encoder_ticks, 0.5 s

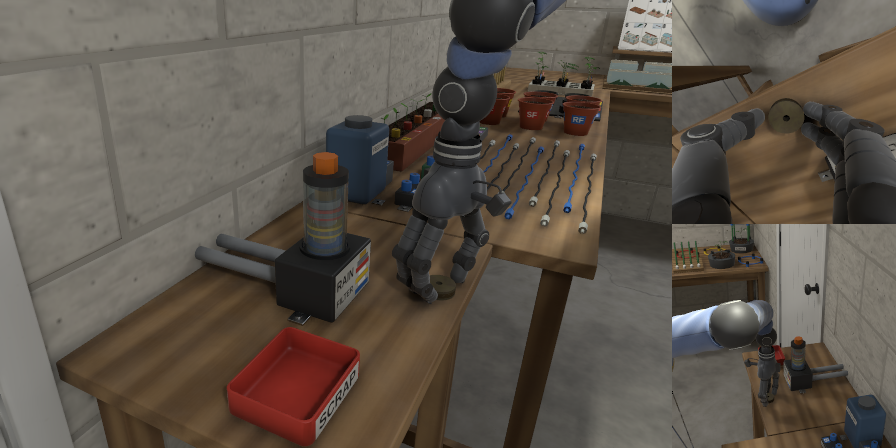R joints 118 27 -117 128 -65 12 110, 584 -73 22, 1 0 -100, 22 98 0, 50, tips 0 -37 177, 15 35 178, -15 35 178. Torso joints 516. Camera 272 492 398, 61 -67 -42, -73 -68 2
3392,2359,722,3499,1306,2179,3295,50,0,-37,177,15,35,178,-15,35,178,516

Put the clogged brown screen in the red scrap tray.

3390,2361,722,3501,1308,2175,3296,25,0,-29,176,15,28,178,-15,28,178,516
